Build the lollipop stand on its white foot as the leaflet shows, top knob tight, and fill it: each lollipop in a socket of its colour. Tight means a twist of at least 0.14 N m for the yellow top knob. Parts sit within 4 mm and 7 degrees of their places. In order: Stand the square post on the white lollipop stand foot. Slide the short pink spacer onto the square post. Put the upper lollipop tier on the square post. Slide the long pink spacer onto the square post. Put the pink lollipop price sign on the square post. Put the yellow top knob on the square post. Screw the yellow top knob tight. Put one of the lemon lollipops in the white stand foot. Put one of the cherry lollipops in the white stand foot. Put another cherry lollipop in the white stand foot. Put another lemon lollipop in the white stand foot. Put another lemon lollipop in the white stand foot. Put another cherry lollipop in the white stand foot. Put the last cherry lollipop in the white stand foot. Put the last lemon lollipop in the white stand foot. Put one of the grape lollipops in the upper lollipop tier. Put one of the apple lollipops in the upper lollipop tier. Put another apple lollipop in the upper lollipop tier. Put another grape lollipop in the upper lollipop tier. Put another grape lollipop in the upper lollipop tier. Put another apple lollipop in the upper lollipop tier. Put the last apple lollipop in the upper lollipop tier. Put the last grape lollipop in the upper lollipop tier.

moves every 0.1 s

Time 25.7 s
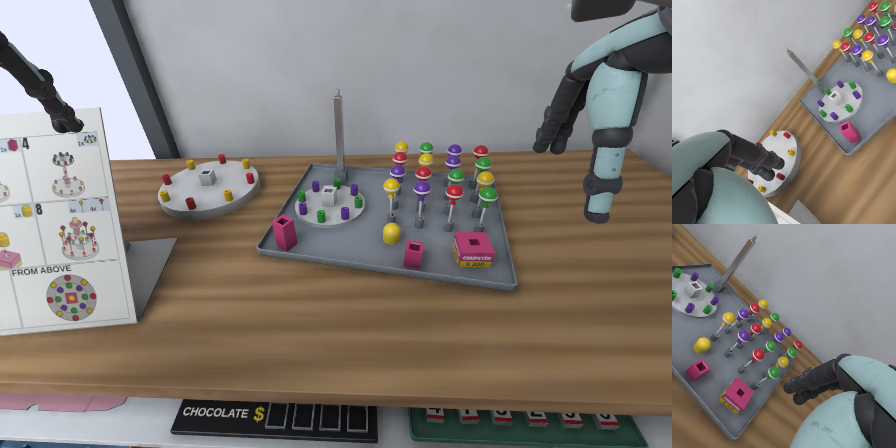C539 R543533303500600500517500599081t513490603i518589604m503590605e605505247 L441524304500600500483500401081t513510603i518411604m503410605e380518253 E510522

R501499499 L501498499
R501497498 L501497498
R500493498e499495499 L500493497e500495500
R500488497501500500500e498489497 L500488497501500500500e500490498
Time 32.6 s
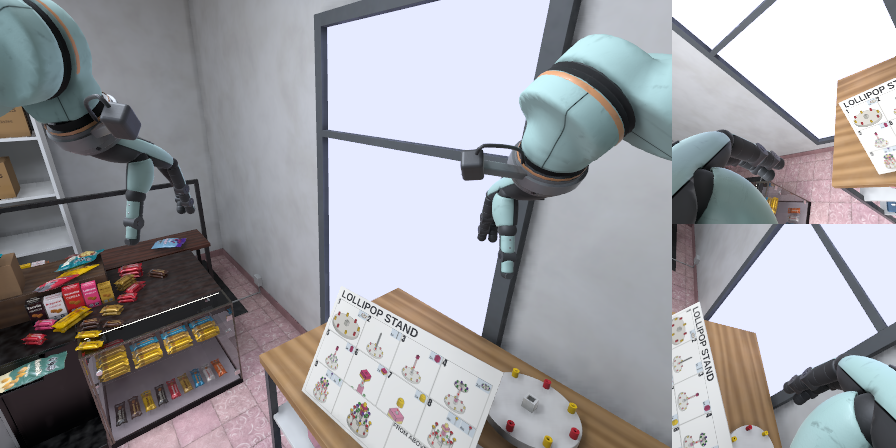C523 R551548341500600500518500598081t513490603i518589604m503590605e603513266 L449538342500600500482500402081t513510603i518411604m503410605e389527284 E510522

B516497563
B518497569
B519497574
B520497576
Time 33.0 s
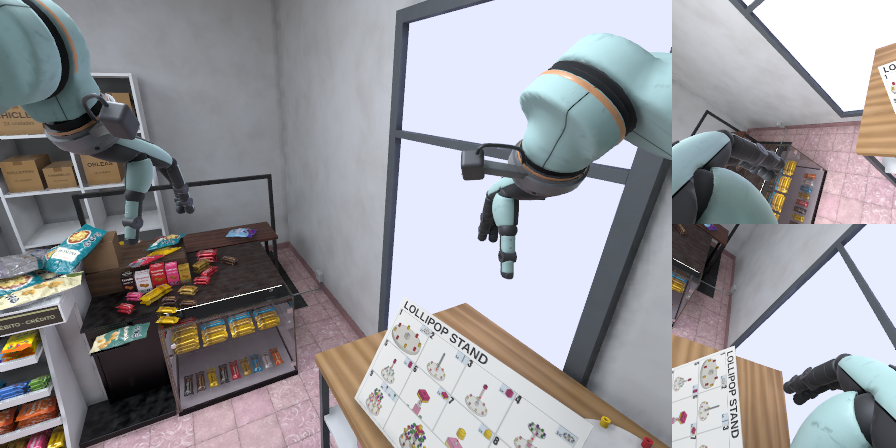C523 R551548340500600500518500598081t513490603i518589604m503590605e603513264 L448538341500600500482500402081t513510603i518411604m503410605e389527284 E510522

B520497577
B519497575
B518497572
B517497567
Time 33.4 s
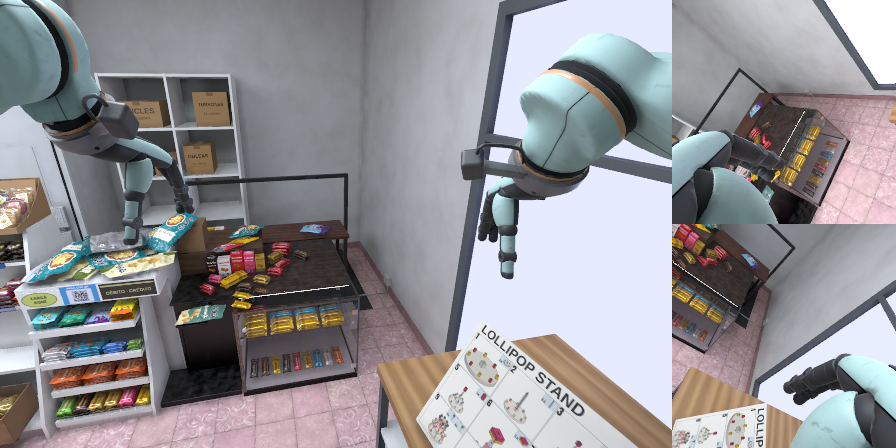C523 R551548340500600500518500598081t513490603i518589604m503590605e603513264 L448538341500600500482500402081t513510603i518411604m503410605e389527283 E510522

B516498560
B514498553
B511498543
B508498532
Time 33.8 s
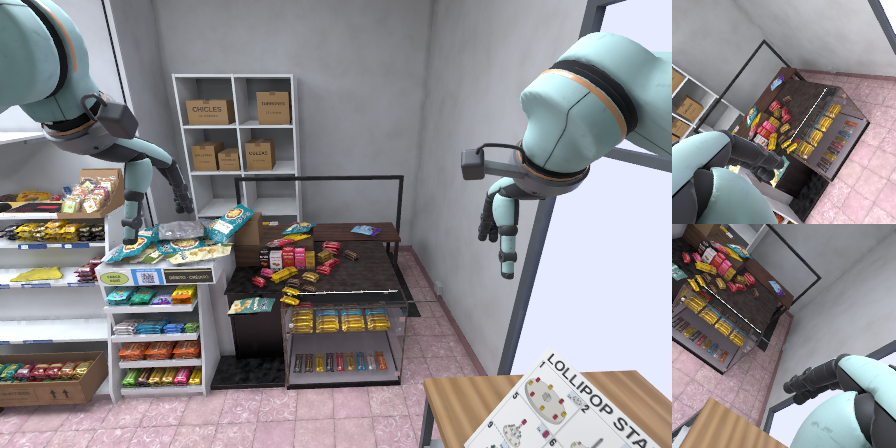C523 R551548340500600500518500598081t513490603i518589604m503590605e603513265 L448538341500600500482500402081t513510603i518411604m503410605e389527282 E510522

B505499520
B502500509
hold
hold
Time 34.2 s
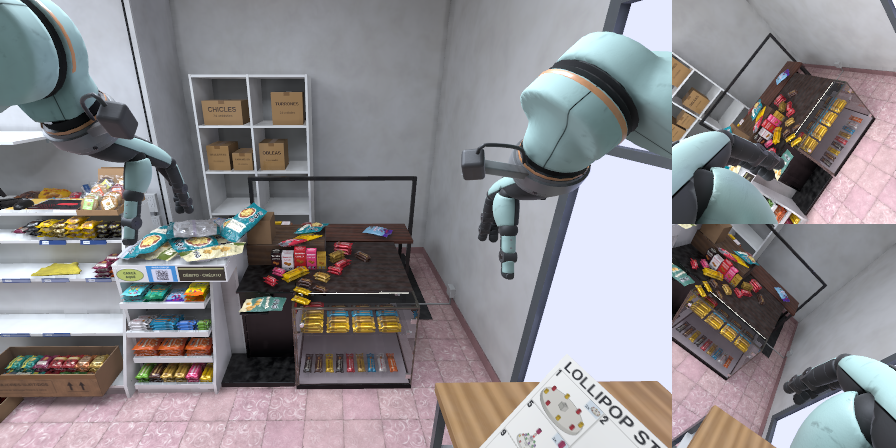C523 R551547340500600500518500598081t513490603i518589604m503590605e603513267 L448538341500600500482500402081t513510603i518411604m503410605e388527281 E510522

hold
hold
hold
E495501
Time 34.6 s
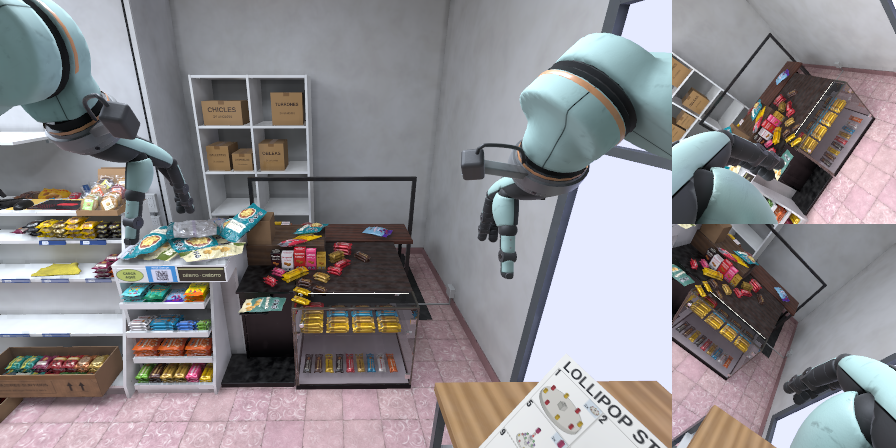C523 R551548340500600500518500598081t513490603i518589604m503590605e603513268 L448538342500600500482500402081t513510603i518411604m503410605e388527282 E510522

E479505
E453511
E423518
E394524
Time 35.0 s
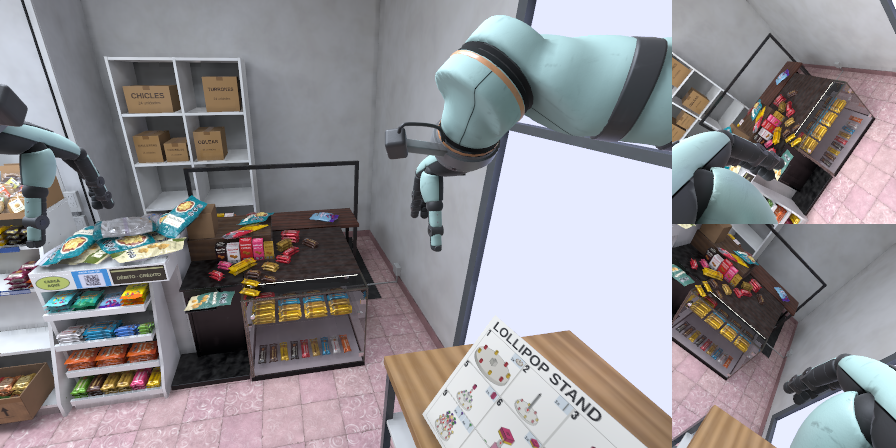C526 R524546348500600500495500600081t513490603i518589604m503590605e591511289 L424537327500600500505500400081t513510603i518411604m503410605e379526255 E498525

E370530
E352534
E341536
E338537
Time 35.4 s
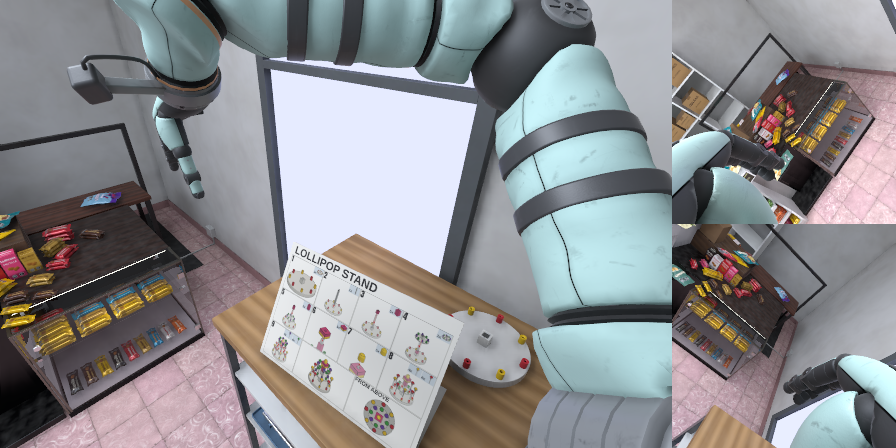C534 R445543337500600500436500577081t513490603i518589604m503590605e534508330 L378533260500600500564500423081t513510603i518411604m503410605e385522175 E461533

E344536
E356533
E376528
E402522
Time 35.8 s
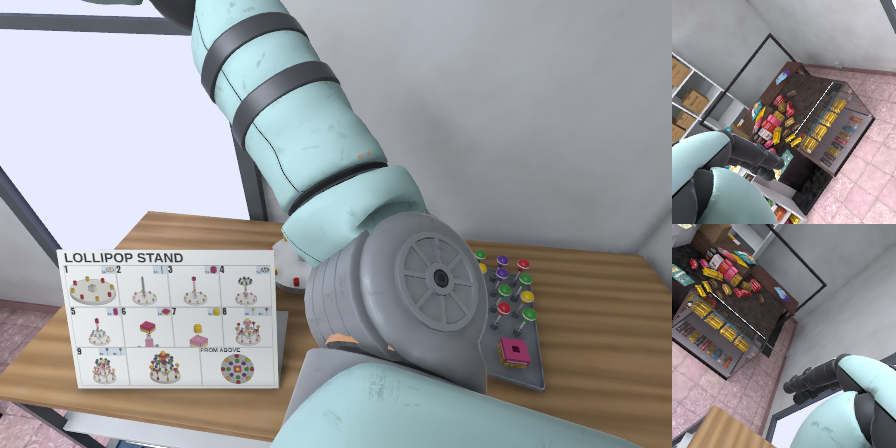C542 R391539285500600500403500526081t513490603i518589604m503590605e467504331 L381530183500600500597500474081t513510603i518411604m503410605e436519118 E425541

E433515
hold
hold
hold
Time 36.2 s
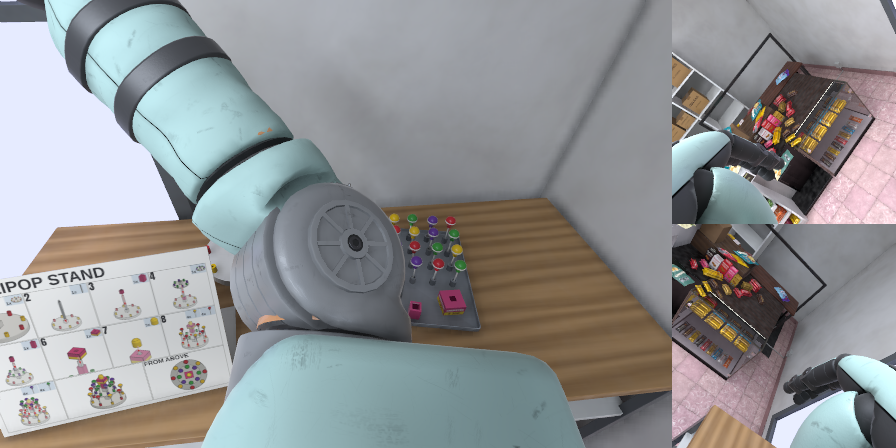C544 R382538265500600500400500509081t513490603i518589604m503590605e450504324 L390529163500600500600500491081t513510603i518411604m503410605e455518109 E415544

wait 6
Ri501500500m501500500
Ri502500500
Rm502500500
hold
hold
hold
hold
hold
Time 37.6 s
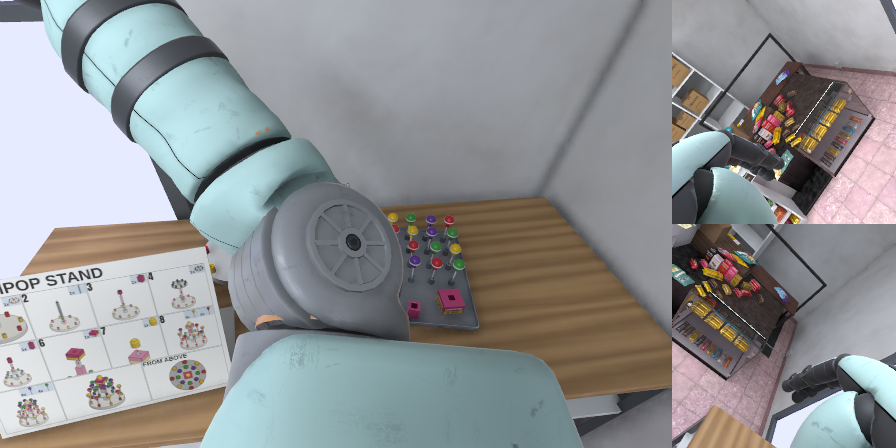C544 R382538265500600500400500508081t513490603i520589604m506590605e449504323 L391529163500600500600500492081t513510603i518411604m503410605e456518109 E415544

R502500497497500499500
R504503489492499498500
R506507480486498497500e494509503
R508508471479498495500e493513504
